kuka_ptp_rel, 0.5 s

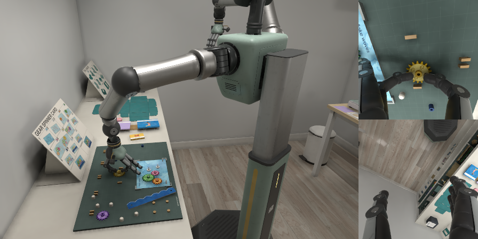R joints -33 147 29 79 -81 48 24, 557 -404 487, 0 0 -100, 0 100 0, 126, tips 0 -75 145, 23 74 147, 0 74 147, -23 74 147. L joints 78 80 -118 93 -52 -1 -33, 358 533 19, -4 -4 -100, 70 71 -5, 18, tips 0 19 129, 23 -99 132, 0 -17 131, -23 -100 132. Torso joints 831. Base. Camera -521 987 744, 65 -63 -42, -69 -72 1

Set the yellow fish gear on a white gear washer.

L: PTP_REL {A1 -0.39, A2 -0.33, A3 -0.08, A4 -0.31, A5 0.47, A6 0.05, A7 0.06}
L: GRIP(0.0)
L: SET_thumb({thumb_x 0.0, thumb_y -4.4, thumb_z 0.3})
L: SET_middle({middle_x 0.0, middle_y 8.0, middle_z 0.1})
